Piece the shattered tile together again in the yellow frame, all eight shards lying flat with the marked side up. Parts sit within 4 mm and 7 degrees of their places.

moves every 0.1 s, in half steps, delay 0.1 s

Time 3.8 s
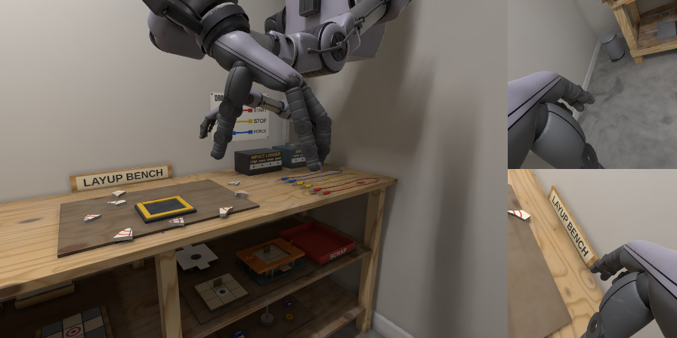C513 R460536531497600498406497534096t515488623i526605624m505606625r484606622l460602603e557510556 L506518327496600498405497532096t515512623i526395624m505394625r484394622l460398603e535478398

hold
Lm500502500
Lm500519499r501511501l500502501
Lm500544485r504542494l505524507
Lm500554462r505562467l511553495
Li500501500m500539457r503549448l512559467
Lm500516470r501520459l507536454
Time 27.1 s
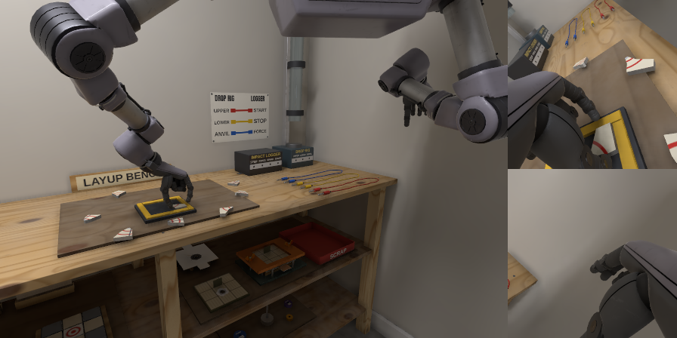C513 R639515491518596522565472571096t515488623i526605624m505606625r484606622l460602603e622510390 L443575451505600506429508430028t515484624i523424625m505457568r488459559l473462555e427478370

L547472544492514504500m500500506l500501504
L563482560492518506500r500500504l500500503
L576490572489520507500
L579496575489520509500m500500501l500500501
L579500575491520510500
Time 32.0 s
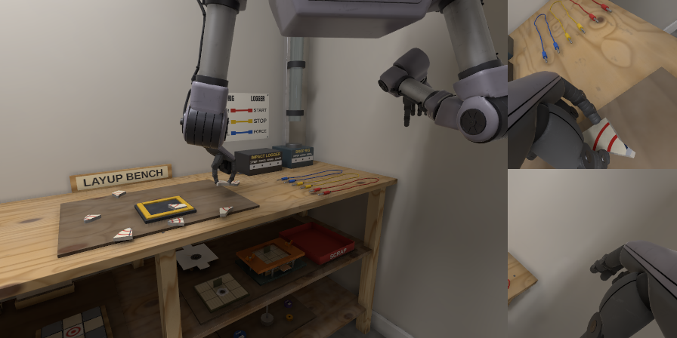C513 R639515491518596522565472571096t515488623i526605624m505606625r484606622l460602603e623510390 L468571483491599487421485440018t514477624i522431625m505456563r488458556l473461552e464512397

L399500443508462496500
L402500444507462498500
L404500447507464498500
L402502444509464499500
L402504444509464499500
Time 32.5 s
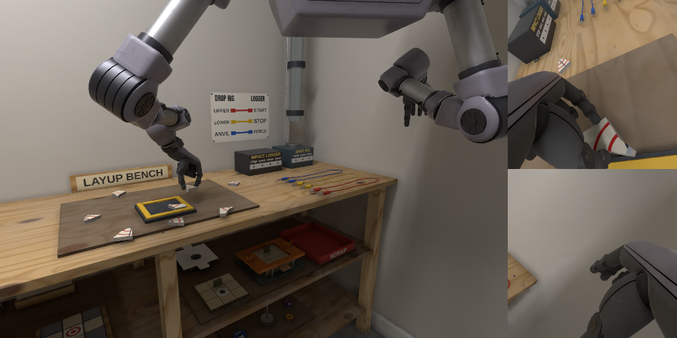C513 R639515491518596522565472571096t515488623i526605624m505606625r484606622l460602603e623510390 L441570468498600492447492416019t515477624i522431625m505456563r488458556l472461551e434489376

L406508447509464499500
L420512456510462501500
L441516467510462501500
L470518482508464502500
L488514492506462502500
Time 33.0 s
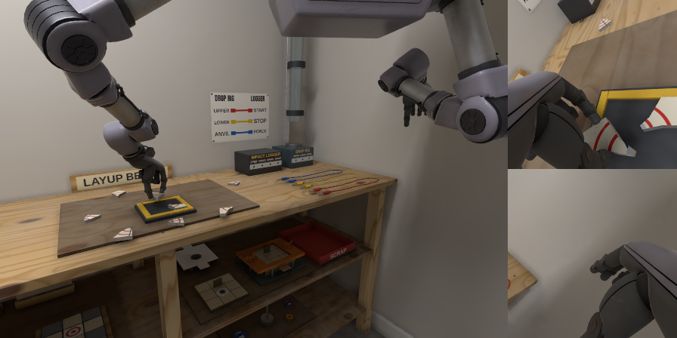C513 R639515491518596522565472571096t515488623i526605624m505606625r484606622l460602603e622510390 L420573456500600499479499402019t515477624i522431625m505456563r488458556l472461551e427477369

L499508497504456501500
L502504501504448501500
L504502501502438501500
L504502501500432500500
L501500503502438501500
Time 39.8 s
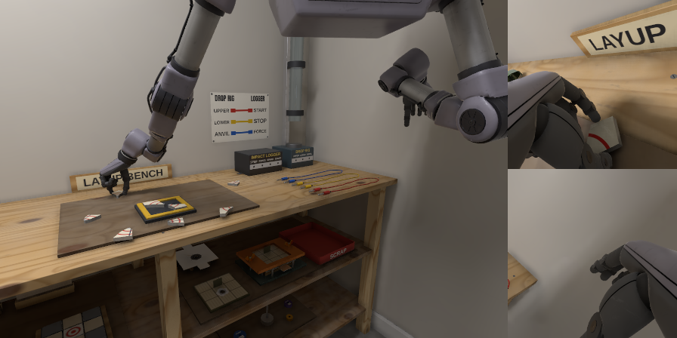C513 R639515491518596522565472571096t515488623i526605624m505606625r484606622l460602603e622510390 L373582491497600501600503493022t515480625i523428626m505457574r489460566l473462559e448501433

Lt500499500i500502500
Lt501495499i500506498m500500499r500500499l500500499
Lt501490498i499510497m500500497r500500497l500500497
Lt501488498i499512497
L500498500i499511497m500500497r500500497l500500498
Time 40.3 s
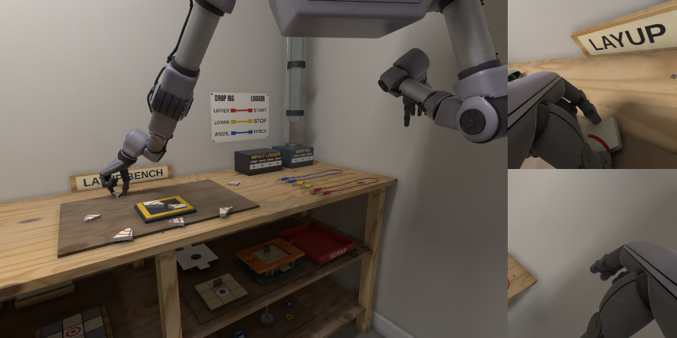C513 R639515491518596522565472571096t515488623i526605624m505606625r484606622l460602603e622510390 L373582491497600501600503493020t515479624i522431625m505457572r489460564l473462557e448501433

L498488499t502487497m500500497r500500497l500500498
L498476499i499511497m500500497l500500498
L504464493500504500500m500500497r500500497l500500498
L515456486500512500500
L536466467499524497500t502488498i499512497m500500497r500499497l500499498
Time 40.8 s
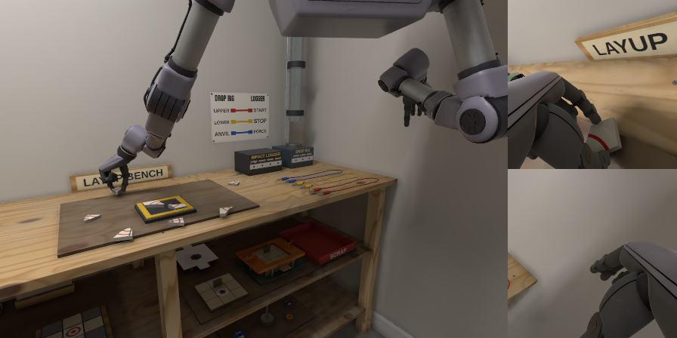C513 R639515491518596522565472571096t515488623i526605624m505606625r484606622l460602603e622510390 L374576490497600501600503491019t514478624i522431625m505456568r489460560l473462554e446503422

L555478452499532497500
L569490442501536498500m500500497r500499498l500499498
L577498436501538498500
L577502434499538497500
L577500434499538496500t503488498m500499499r500499499l500499499
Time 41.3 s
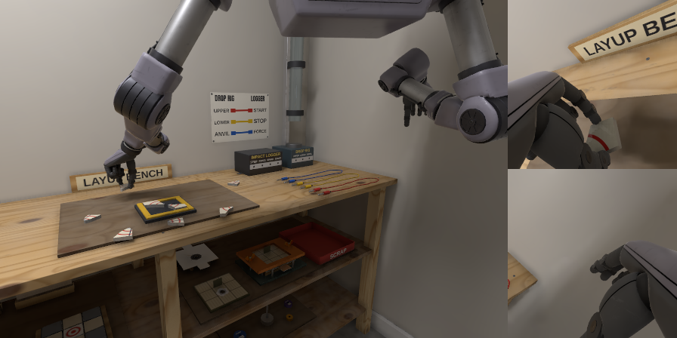C513 R639515491518596522565472571096t515488623i526605624m505606625r484606622l460602603e622510390 L391572475498600501592502460019t514478624i522431625m505456564r488458557l473461552e443501388

L578500432499540496500
L575502434499538497500
L577502436501538498500
L577502434501538496500
L578504432499538496500
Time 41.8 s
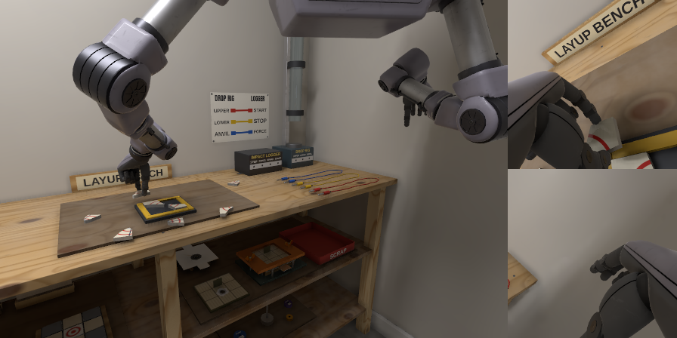C513 R639515491518596522565472571096t515488623i526605624m505606625r484606622l460602603e622510390 L413572457500600500571500430020t515478624i522431625m505455563r488457556l472460551e443490363

L572506437499538497500
L562510448499538497500
L546514460499538497500
L524514478499538497500
L509512490499540497500
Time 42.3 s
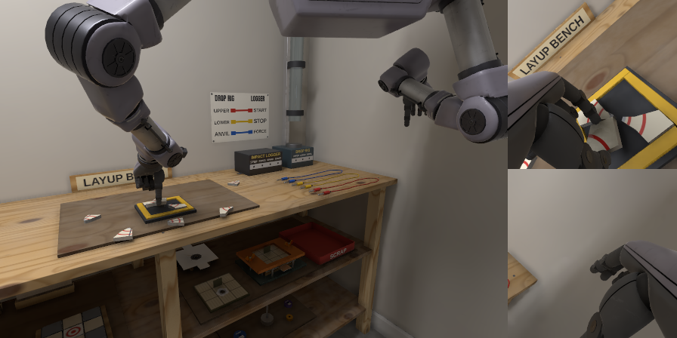C513 R639515491518596522565472571096t515488623i526605624m505606625r484606622l460602603e622511390 L430574443501600498542498409020t515478624i522431625m505455563r488457556l472460551e446483353

L501506498501550498500
L500500500501560498500
L497498501501562498500
L498500499501558498500
L498500499500556500500
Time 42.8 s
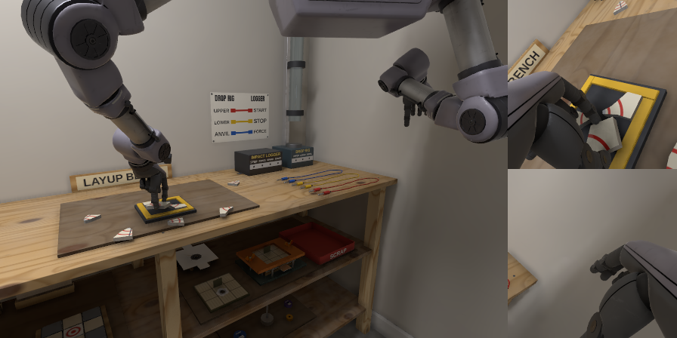C513 R639515491518596522565472571096t515488623i526605624m505606625r484606622l460602603e622510390 L430575443501600498492498400020t515478624i522431625m505455563r488457556l472460551e432474358

L500500500500556500500
L500500500501554498500
L500500500501554498500
L500498500499558497500
L502498501499572497500
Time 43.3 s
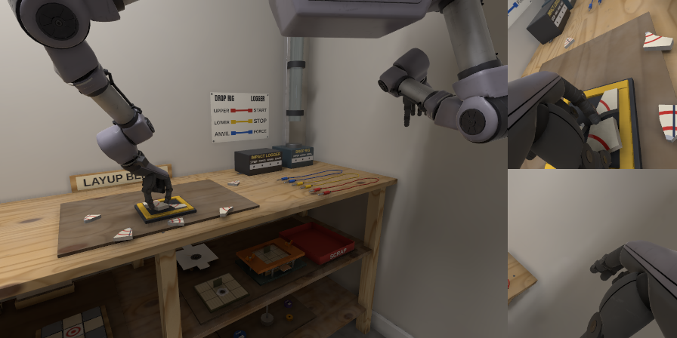C513 R639515491518596522565472571096t515488623i526605624m505606625r484606622l460602603e622511390 L430575443500600499444499417020t515478624i522431625m505455563r488457556l472460551e419466372

L501498503501588496500
L502500501501594496500
L503500499499596497500
L501500498499596497500
L500500500499596497500
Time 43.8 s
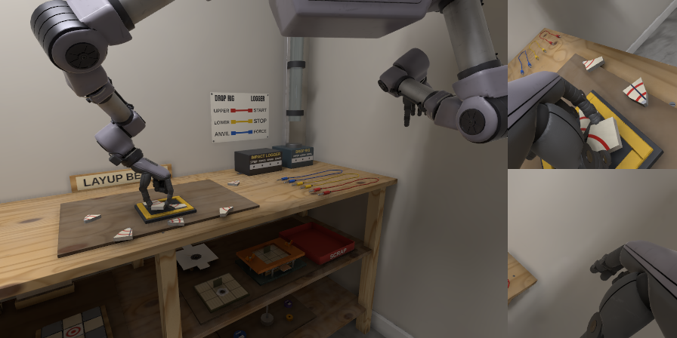C513 R639515491518596522565472571096t515488623i526605624m505606625r484606622l460602603e622511390 L430575443501600499401501487020t515478624i522431625m505455563r488457556l472460551e425481382

L500502500498594499500
L500502500500592500500
L500500500498576499500
L501500498497556501500
L501500498497530501500
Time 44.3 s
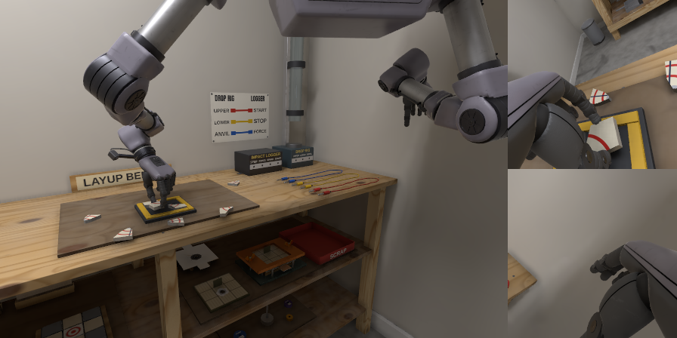C513 R639515491518596522565472571096t515488623i526605624m505606625r484606622l460602603e622511390 L430575443503600499421503561020t515478624i522431625m505455563r488457556l472460551e437497393

hold
hold
hold
L500502500
L499506502
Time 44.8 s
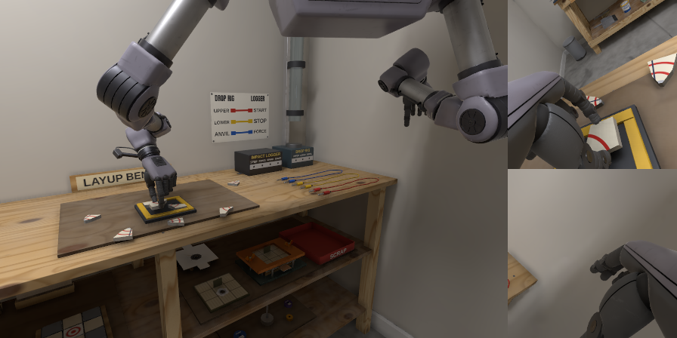C513 R639515491518596522565472571096t515488623i526605624m505606625r484606622l460602603e622510390 L430575443502600498426503568020t515478624i522431625m505455563r488457556l472460551e438498393

L499510502499498502500
L500512500
L500512500497500501500
L498510499496500499500t501488497l500499500
L498510499497500497500
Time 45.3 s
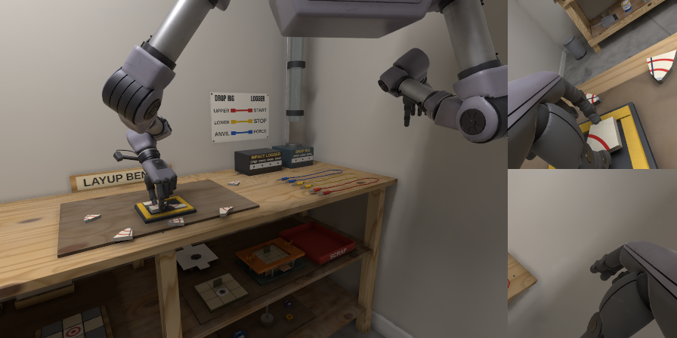C513 R639515491518596522565472571096t515488623i526605624m505606625r484606622l460602603e622511390 L430578443502600497426503567020t515478624i522431625m505455563r488457556l472460551e441500396

L499508497
L501504496498500499500
L500502494
L500502494
L499502496
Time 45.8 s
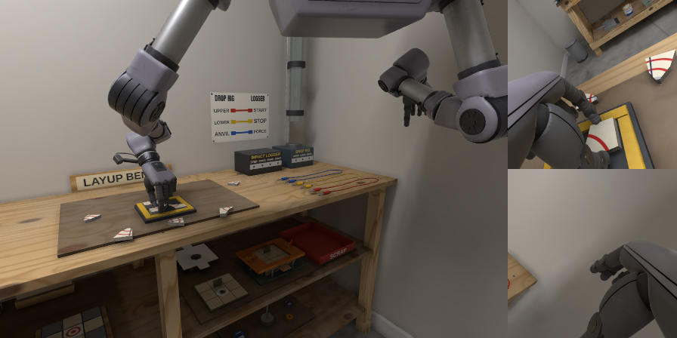C513 R639515491518596522565472571096t515488623i526605624m505606625r484606622l460602603e622510390 L430579442503600495426506567020t514479624i522432625m505455563r488457556l472459551e441501396

hold
hold
L500502500t502493499i500506499
Lt500499500i500501500
Lt500501500i500499500
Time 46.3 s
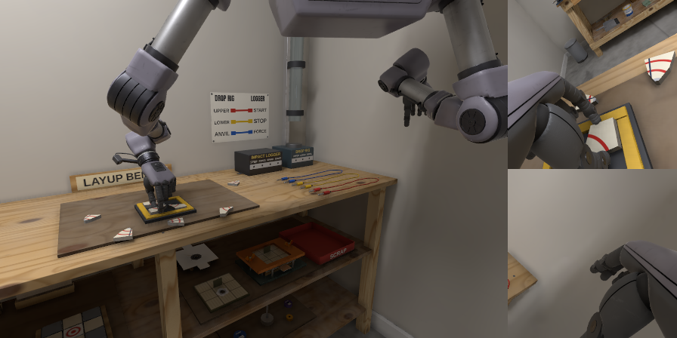C513 R639515491518596522565472571096t515488623i526605624m505606625r484606622l460602603e622510390 L429579442503600495426506567021t514479624i522431626m505455563r488457556l472459551e441501397

hold
Lt500500499i500499500
L502500501t500501500i500498500
L502494501t500502500i500496500
L502488501t500502500i500496500
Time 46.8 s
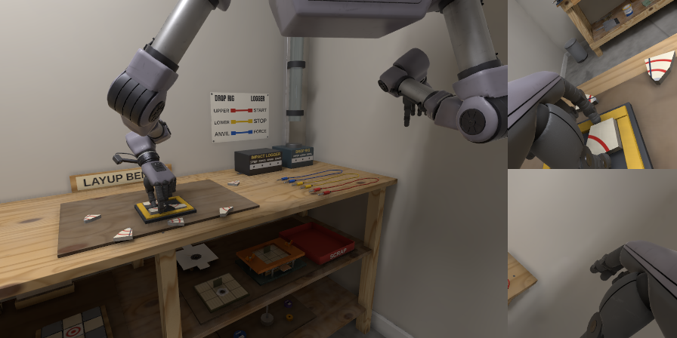C513 R639515491518596522565472571096t515488623i526605624m505606625r484606622l460602603e622511390 L430578442503600495426506567025t514482624i523429625m505455563r488457556l472459551e441501396

L508480500500494500500t501501500i501496500m500501505r500501504l500502503
L520476502500486500500t501499500i500498500m500502507r500501505l500501504
L538480506502476501500m500501507r500501505l500501504
L554486509502468501500m500500506r500501505l500501504
L565492508500466500500r500501505l500501504
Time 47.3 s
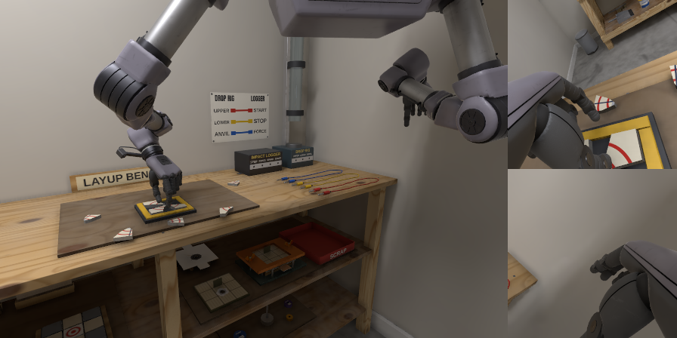C513 R639515491518596522565472571096t515488623i526605624m505606625r484606622l460602603e622510390 L438573443503600496416504553025t514482624i523426625m505457571r489459562l473461556e437497390

L568498509501466498500r500501504l500501503
L568500509503466499500l500501502
L568500509502466501500m500500501
L568500511500466500500
L568500511501466498500
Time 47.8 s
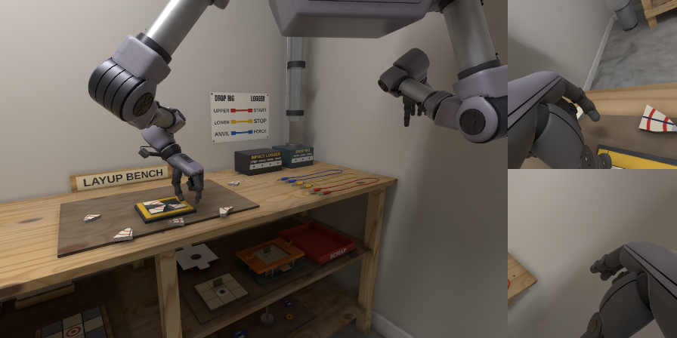C513 R639515491518596522565472571096t515488623i526605624m505606625r484606622l460602603e622511390 L457573446503600498403504523025t514482624i523426625m505457574r489460566l473463559e442498382

L566502510502466501500
L567504508502466501500
L567506508502466501500
L556508507502470501500
L542508507500478500500
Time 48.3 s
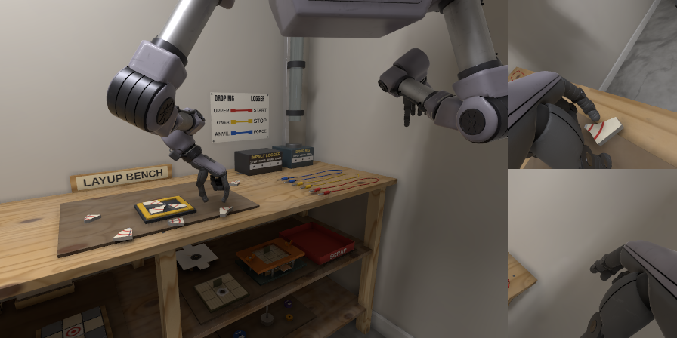C513 R639515491518596522565472571096t515488623i526605624m505606625r484606622l460602603e622511390 L474574448503600500400503492025t514482624i523426625m505457574r489460566l473463559e455503373

L526506504500486500500
L511504504
L502502501500498500500
hold
hold
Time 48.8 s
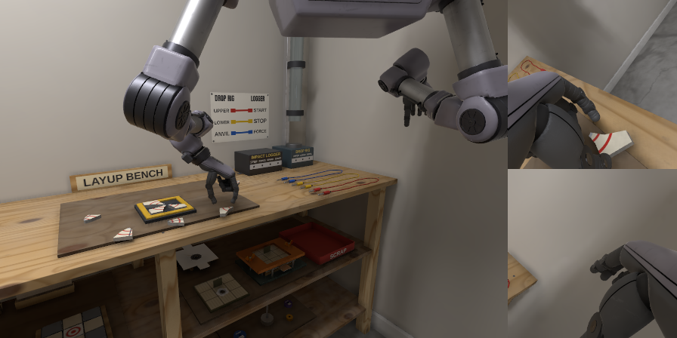C513 R639515491518596522565472571096t515488623i526605624m505606625r484606622l460602603e622510390 L478575449503600500401503485025t514482624i523426625m505457574r489460566l473463559e460504372

L500510500i500501500
L500520500t501498500i500502500
L502526501t501494500i500506499m500500498r500500498l500500499
L500526500t500498500i500501500m500499500r500500501l500500501
L500522500501500498500t500497500i500503500r500500501l500499500
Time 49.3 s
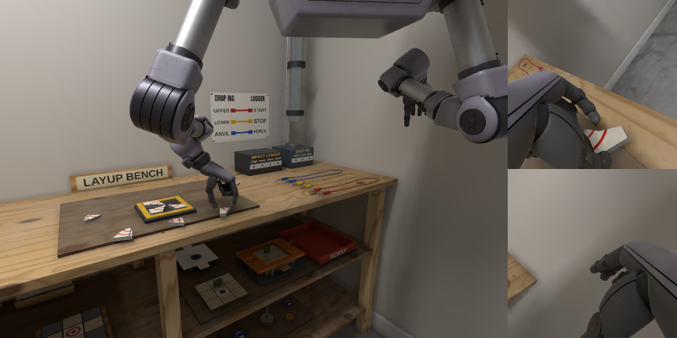C513 R639515491518596522565472571096t515488623i526605624m505606625r484606622l460602603e622511390 L478580449503600500401503485020t515478624i523430625m505457573r489460565l473463559e463506374

L500514500t500502501i500498501m500500501r500500501l500500501
L500508500
hold
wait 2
Lt500497500i500503500
Lt500493500i500506500
